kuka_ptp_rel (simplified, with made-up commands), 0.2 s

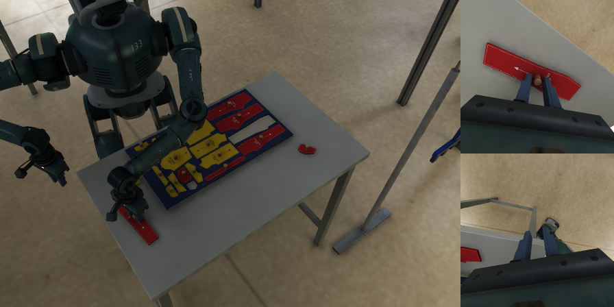R joints 108 77 -125 135 -99 75 -74, 306 -297 857, 0 -1 -100, -75 -66 1, 24. L joints 74 -8 -84 55 72 -88 7, 499 -87 823, 0 1 -100, -83 -56 0, 24. Torso joints 355. Base. Camera 1199 -18 1998, -57 21 -80, 34 94 0

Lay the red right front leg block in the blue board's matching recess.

L: PTP_REL {A1 -0.16, A2 0.03, A3 -0.07, A4 -0.08, A5 -0.10, A6 0.17, A7 -0.09}
